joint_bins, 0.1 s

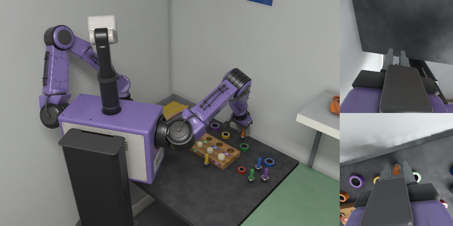R joints 123 33 6 86 108 30 -127, 584 -442 54, 29 -19 -94, -55 -84 0, 36. L joints 153 8 32 129 -25 -43 39, 361 100 168, 0 0 -100, -48 -88 0, 20. Torso joints 769. Base. Camera -874 -492 1159, 79 24 -57, 28 -96 -2

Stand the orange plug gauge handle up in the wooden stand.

128 128 128 128 128 128 128 98 128 128 128 128 128 128 128 55 128 128 128 128
